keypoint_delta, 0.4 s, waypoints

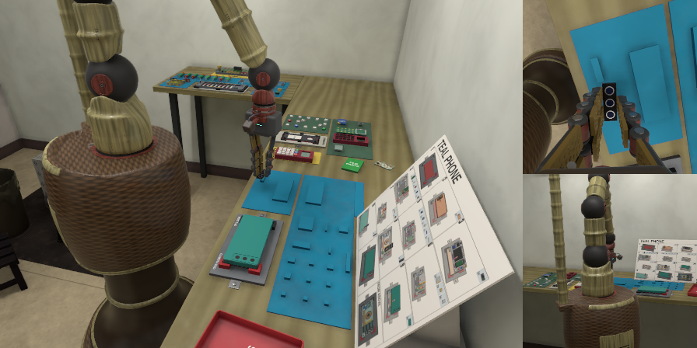R 14 515 900, 1 100 1, 90 0 -45, 17. Camera 577, 1 51 86, 100 -2 0

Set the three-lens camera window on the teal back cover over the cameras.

R489500393512500508486501490
